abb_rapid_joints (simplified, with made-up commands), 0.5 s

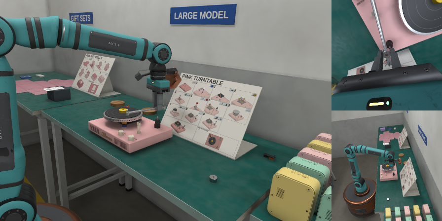R joints -27 -2 103 0 79 -6, 567 260 152, 0 0 -100, -55 84 0, 21. Base. Camera 579 -756 460, 2 95 -30, 100 -1 3
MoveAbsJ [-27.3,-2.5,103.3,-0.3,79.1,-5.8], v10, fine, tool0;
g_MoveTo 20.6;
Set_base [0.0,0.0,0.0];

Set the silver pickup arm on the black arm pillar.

MoveAbsJ [-28.1,-1.6,104.9,-0.1,76.3,-16.3], v60, fine, tool0;
g_MoveTo 0.0;
Set_base [0.2,0.0,0.0];
